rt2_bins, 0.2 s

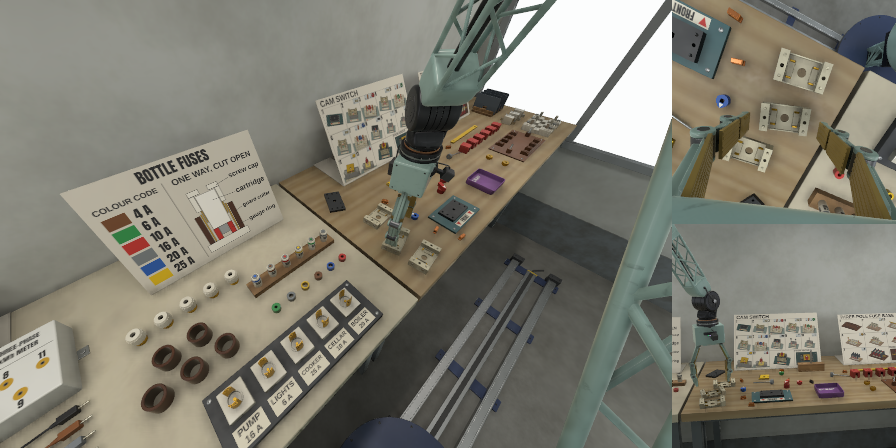R 588 235 74, 1 0 -100, -99 16 -1, 120. Base. Camera 55 238 602, 65 24 -72, 35 -94 0

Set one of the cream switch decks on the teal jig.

0 127 128 124 128 128 128 81 128 128 128
